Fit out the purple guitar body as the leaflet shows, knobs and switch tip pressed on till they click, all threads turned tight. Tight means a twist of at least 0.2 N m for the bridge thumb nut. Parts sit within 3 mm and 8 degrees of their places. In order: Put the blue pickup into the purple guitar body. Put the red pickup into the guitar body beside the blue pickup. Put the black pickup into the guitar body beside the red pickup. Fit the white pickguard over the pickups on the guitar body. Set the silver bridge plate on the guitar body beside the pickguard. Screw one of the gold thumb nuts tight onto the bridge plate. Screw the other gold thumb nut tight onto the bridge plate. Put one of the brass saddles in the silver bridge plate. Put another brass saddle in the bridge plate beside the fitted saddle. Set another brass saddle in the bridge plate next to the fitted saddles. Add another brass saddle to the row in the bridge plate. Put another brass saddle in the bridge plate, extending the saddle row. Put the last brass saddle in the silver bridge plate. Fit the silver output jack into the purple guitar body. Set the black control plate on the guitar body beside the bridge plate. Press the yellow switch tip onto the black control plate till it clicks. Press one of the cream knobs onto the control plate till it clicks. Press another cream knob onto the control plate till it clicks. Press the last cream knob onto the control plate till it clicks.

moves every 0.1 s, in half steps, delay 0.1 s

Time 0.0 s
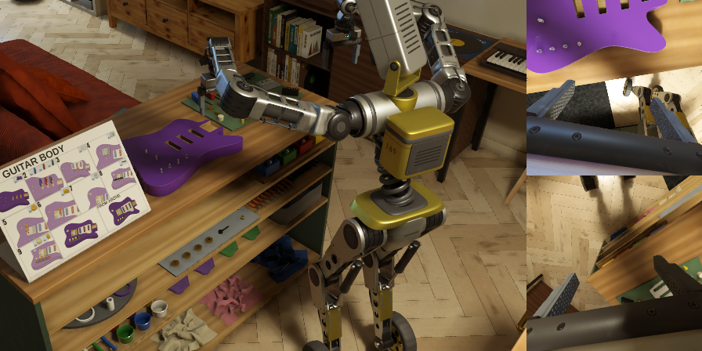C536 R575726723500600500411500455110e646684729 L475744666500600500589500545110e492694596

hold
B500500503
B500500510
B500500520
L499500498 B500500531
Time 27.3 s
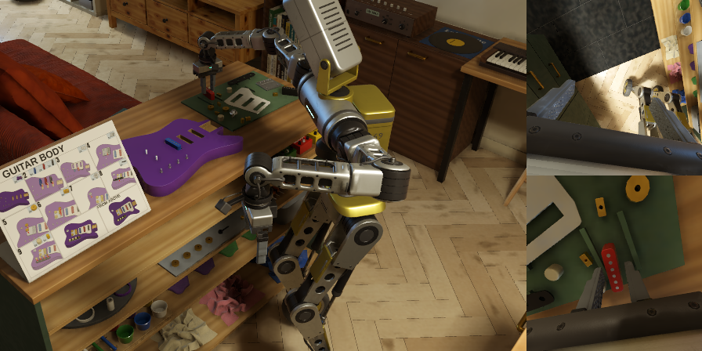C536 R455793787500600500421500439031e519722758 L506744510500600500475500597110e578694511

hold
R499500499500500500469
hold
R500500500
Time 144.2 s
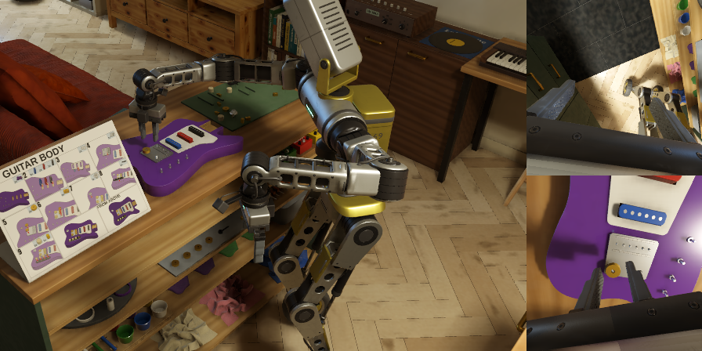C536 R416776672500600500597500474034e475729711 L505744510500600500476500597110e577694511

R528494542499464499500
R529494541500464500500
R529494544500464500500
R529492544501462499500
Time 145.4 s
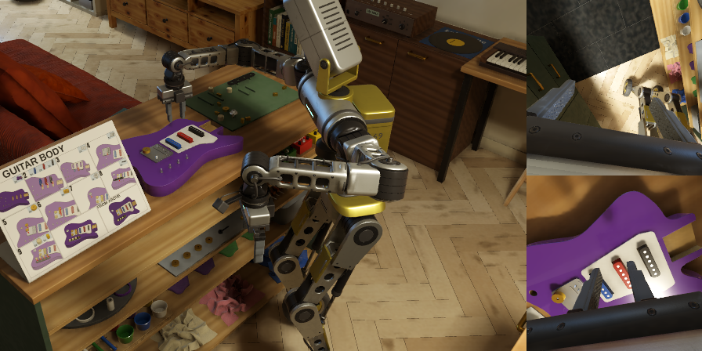C536 R435773701500600500583500556037e493727741 L505744510500600500476500597110e577694511

R528500542501462499500
R528500542501462499500
R529500544500464500500
R529504544500464500500
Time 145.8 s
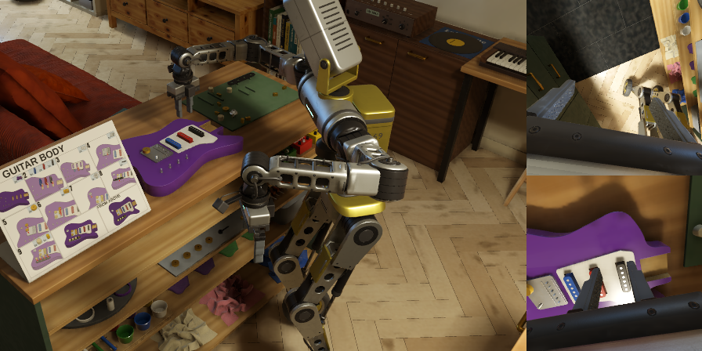C536 R441774710500600500564500577037e501726748 L505744510500600500476500597110e577694511

R528506542500464500500
R529510541499464499500
R528510542500462500500
R528510542500462500500
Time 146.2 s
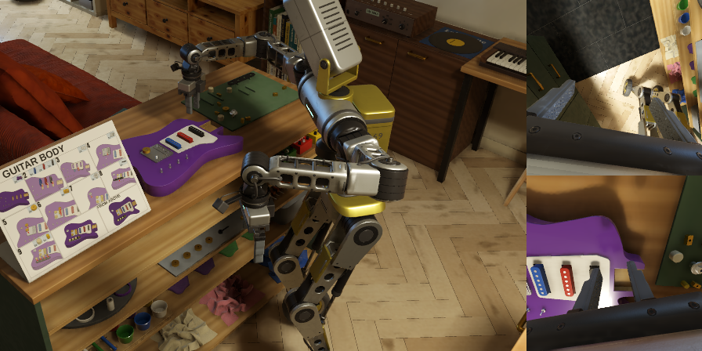C536 R448775720500600500540500592037e510725754 L505744510500600500476500597110e577694511

R528510542500464500500
R526510541500464500500
R528512542500464500500
R528512542500462500500
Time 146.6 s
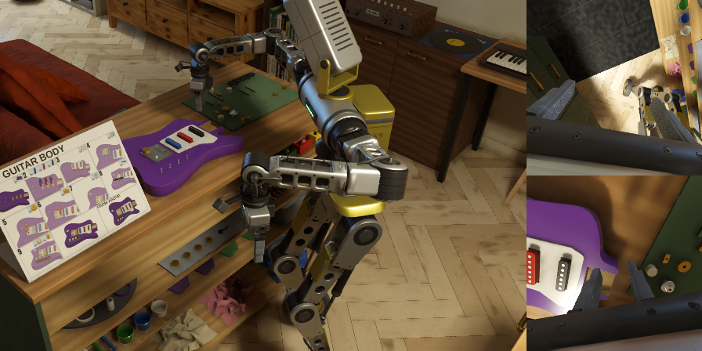C536 R454777729500600500513500599037e519722758 L505744510500600500476500597110e577694511

R529510541500462500500
R529510541500464500500
R528510542500464500500
R528512542501462499500
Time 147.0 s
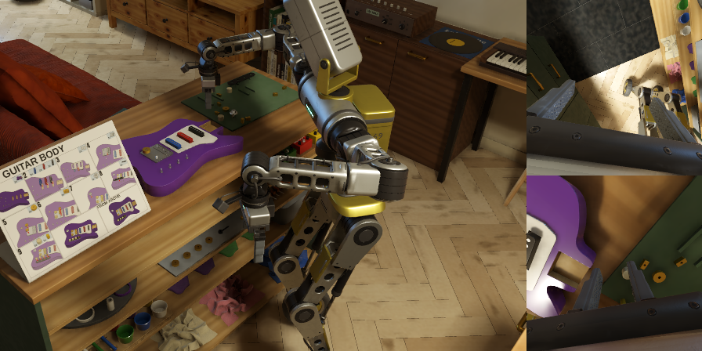C536 R460780738500600500485500599037e528719761 L505744510500600500476500597110e577694511

R528512542501462499500
R528510542500464500500
R528510542500464500500
R528510542500464500500e534494504
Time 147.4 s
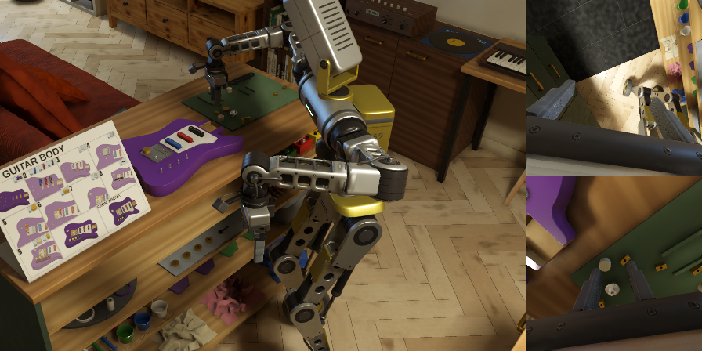C536 R466782748500600500458500591037e535716762 L505744510500600500476500597110e577694511

R526510541500464500500
R524510538500466500500
R524510535500470500500
R519508526500476500500
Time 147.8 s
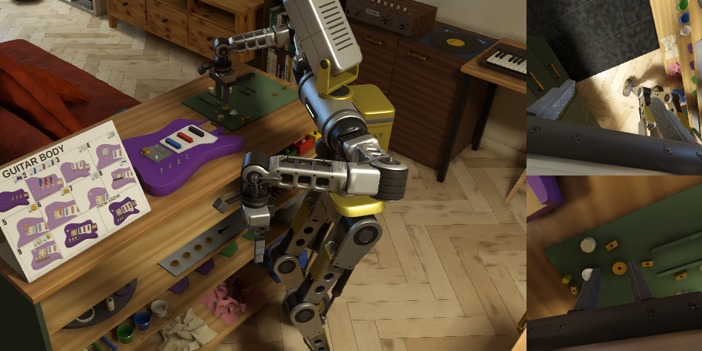C536 R472785756500600500435500576037e542715763 L505744510500600500476500597110e577694511

R513504518500484500500
R505502509500492500500
hold
hold
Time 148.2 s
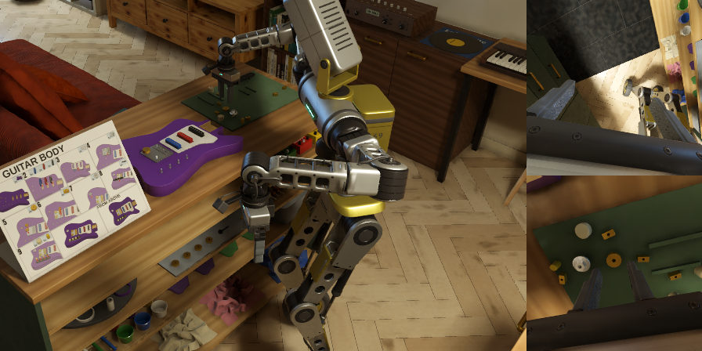C536 R474785760500600500428500569037e545713763 L505744510500600500476500597110e577694511

R500500500500494500500
R500502500500488500500
R500502500500482500500
R500504500500474500500
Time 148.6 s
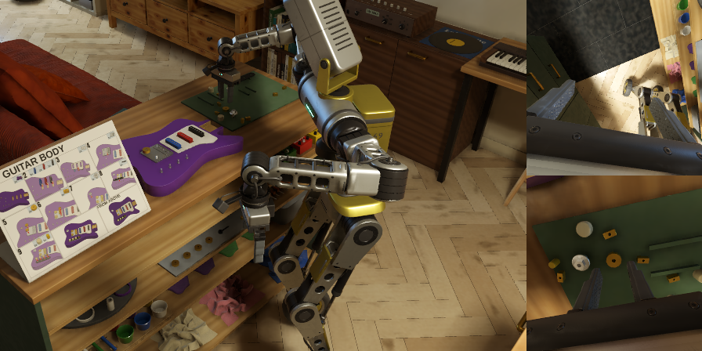C536 R474786760500600500424500565037e545713763 L505744510500600500476500597110e577694511

R500504500500470500500
R500506500500468500500
R500506500500466500500
R500506500500466500500
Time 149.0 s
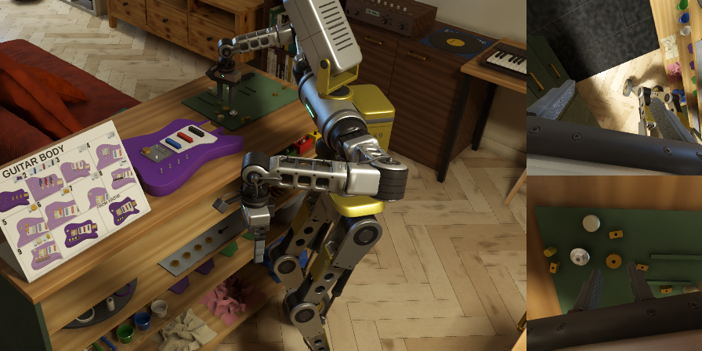C536 R474787760500600500411500545037e544713763 L505744510500600500476500597110e577694511

R500506500500468500500
R500508500500474500500
R500522500500486500500
R501538499
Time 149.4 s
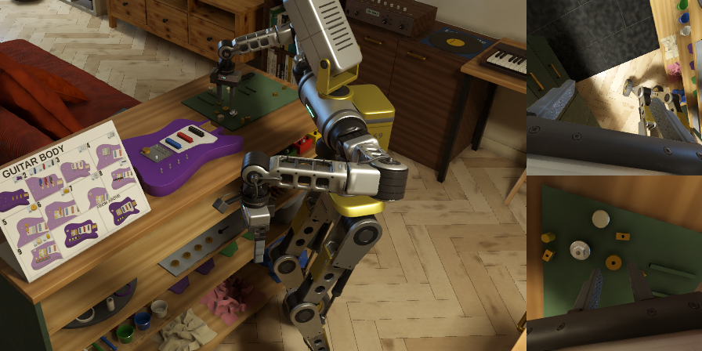C536 R474789760500600500403500525037e544713763 L505744510500600500476500597110e577694511

R500540500
R500532500500500500500
R500518500
R500506500
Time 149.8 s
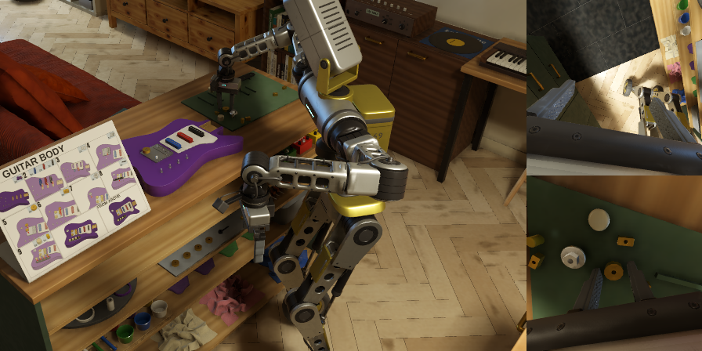C536 R475796760500600500403500524037e541714763 L505744510500600500476500597110e577694511

hold
R500500500500500500463
hold
hold
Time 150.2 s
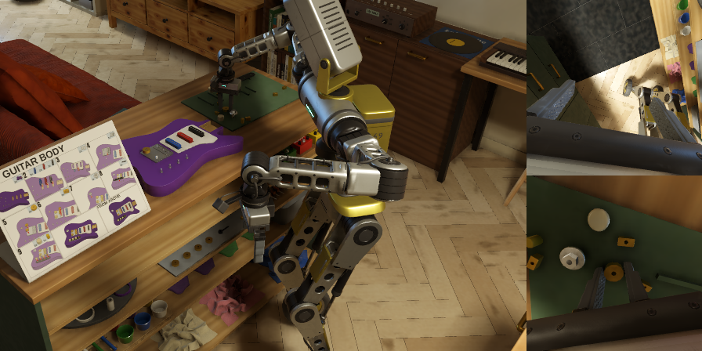C536 R475797760500600500403500524025e541714763 L505744510500600500476500597110e577694511

hold
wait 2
R500482500e508502500
R499462499e511502501
R494444487500496500500e508500500
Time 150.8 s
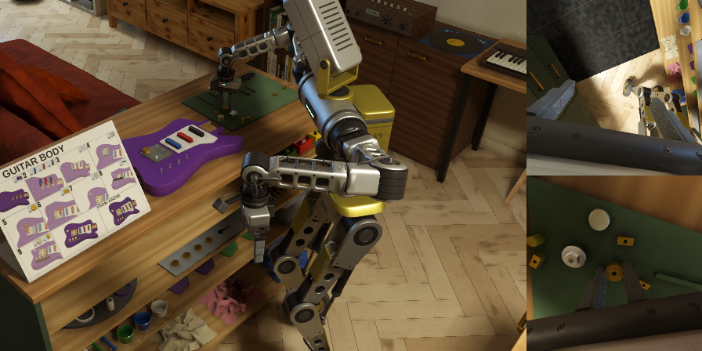C536 R474794760500600500403500524025e542714763 L505744510500600500476500597110e577694511

R486438472500488500500e500500500
R471448445500478500500e477506499
R458462419499468499500e455518498
R453470407500464500500
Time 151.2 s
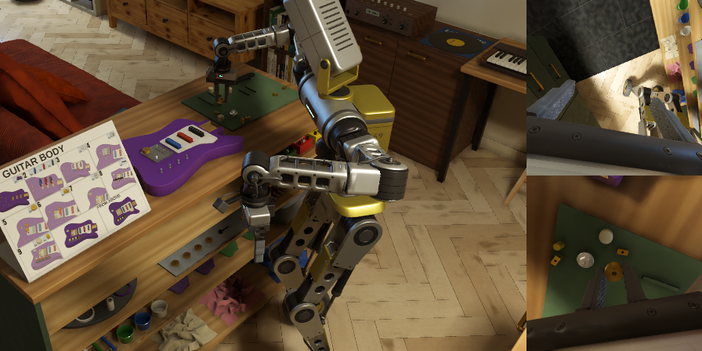C536 R470782751500600500401500512025e541715763 L505744510500600500476500597110e577694511

R452472406500462500500
R451474404500462500500
R449476406500462500500
R449480403500464500500
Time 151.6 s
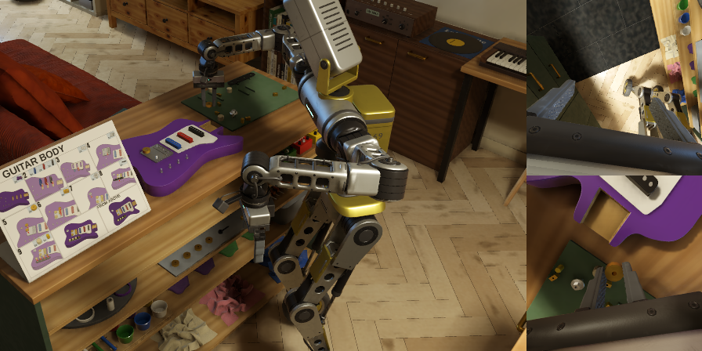C536 R459776730500600500402500483025e527720761 L505744510500600500476500597110e577694511

R449484403500464500500
R449492403500462500500e417518457
R449498403499462501500e417514448
R451504402499462501500e419510441
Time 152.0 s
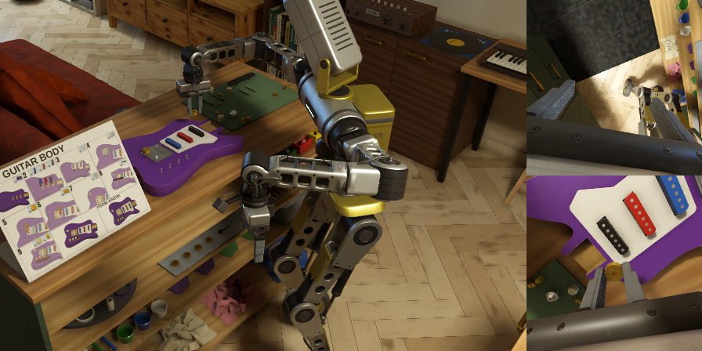C536 R448773708500600500411500455025e508725752 L505744510500600500476500597110e577694511

R451508402500464500500e424514434
R449512403500464500500
R451516404499462501500
R451518404499462501500
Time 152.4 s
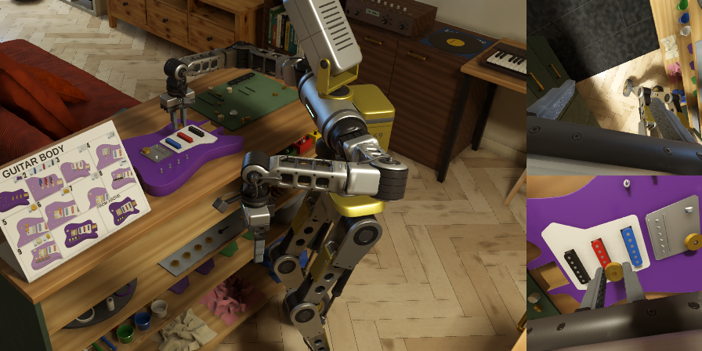C536 R437776686501600500427501432025e490728738 L505744510500600500476500597110e577694511

R451520404500464500500
R454520412500466500500
R460518420500470503500
R469514439500476503500
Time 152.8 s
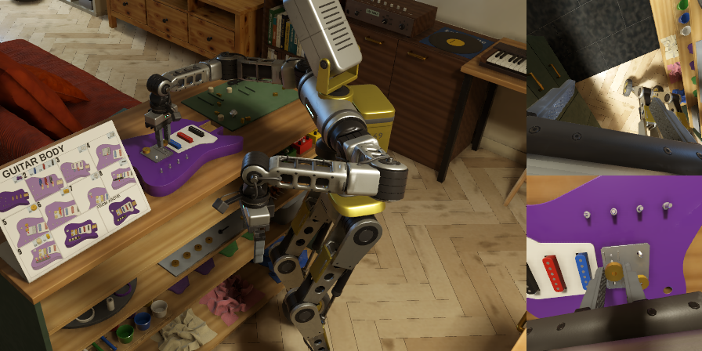C536 R427780666501600500448501415025e479730718 L505744510500600500476500597110e577694511

R478510458499484501500
R488506478499492501500
hold
hold
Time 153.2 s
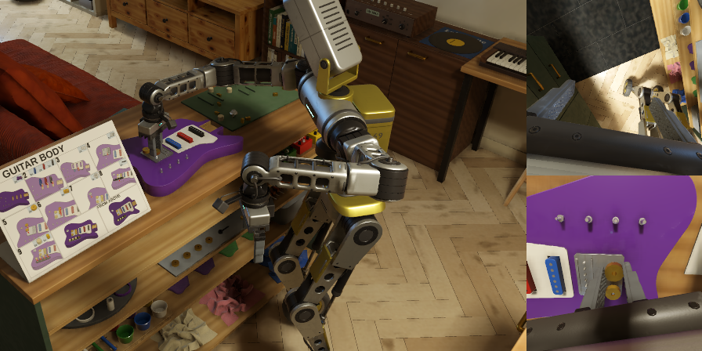C536 R423782658500600500457500410025e475731708 L505744510500600500476500597110e577694511

hold
hold
R500502500
R500506503
R501510501
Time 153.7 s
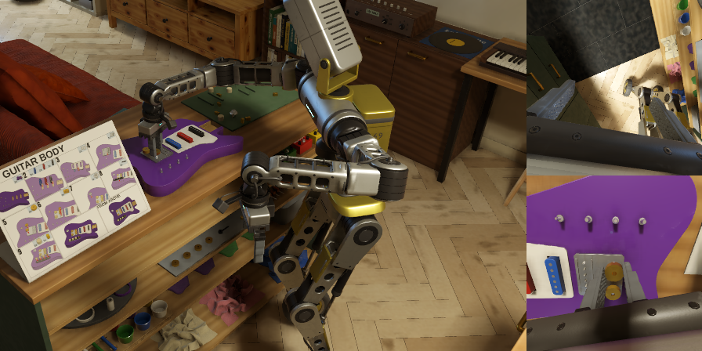C536 R423782658500600500457500410025e475731708 L505744510500600500476500597110e577694511

R500512500
R500514500
R500516500
R500510500
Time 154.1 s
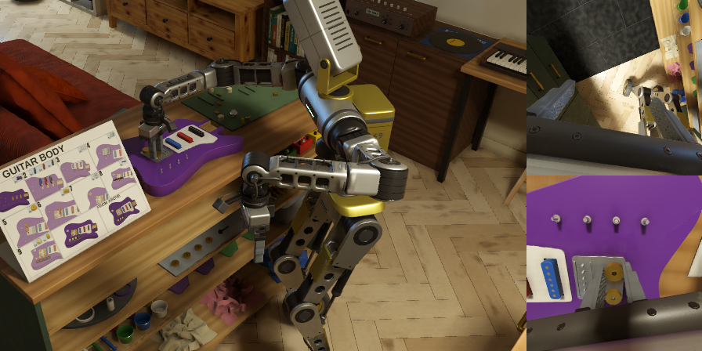C536 R423785658500600500457500410025e475732708 L505744510500600500476500597110e577694511

hold
hold
R500504500500542500500
R500504500500586500500
R500504500500604500500
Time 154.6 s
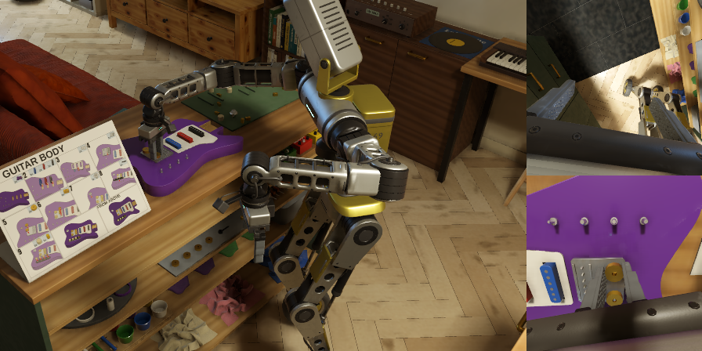C536 R423785658500600500446500416024e475732708 L505744510500600500476500597110e577694511

R500504500500604500500
R500502500500604500500
R501502501500606500500
R501502501500604500500
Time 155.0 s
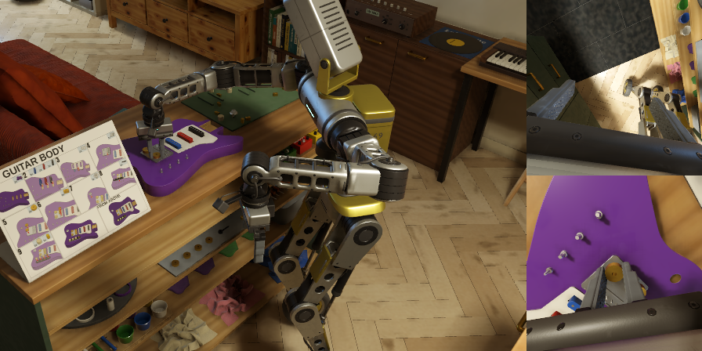C536 R423786658500600500403500478024e475734708 L505744510500600500476500597110e577694511

R501502501500602500500
R501502501500604500500
R501502501500604500500
R501502501500604500500
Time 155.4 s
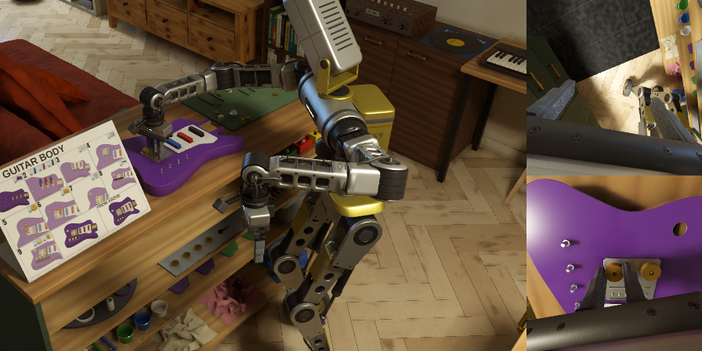C536 R423786658500600500416500553024e475735707 L505744510500600500476500597110e577694511

R501502501500604500500
R501502501500604500500
R503502500500604500500
R503502500500602500500
